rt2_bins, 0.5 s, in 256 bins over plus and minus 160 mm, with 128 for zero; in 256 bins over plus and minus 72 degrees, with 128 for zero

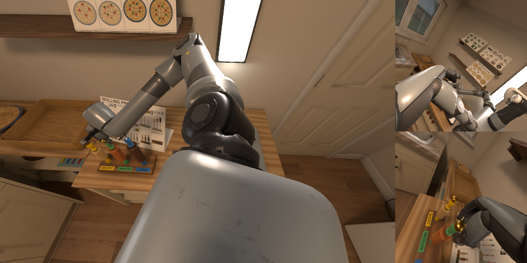R 579 -266 293, -1 0 -100, 99 -16 -1, 33, tips 17 22 124, 26 71 125, 6 71 125, -13 40 66. L 169 295 835, -27 -93 -24, -96 28 -1, 96, tips 17 13 122, 29 -106 123, 6 -107 125, -18 -107 121. Base. Head -71 54. Camera 74 -69 834, 19 -56 -81, -95 -32 0

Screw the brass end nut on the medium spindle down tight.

0 128 127 128 128 128 190 166 128 128 128 128 128 128 128 128 128 128 128 128 128 128 128 128 128 128 0 128 128 128 128 128 128 128 128 128 128 128 128 128 128 128 128 128
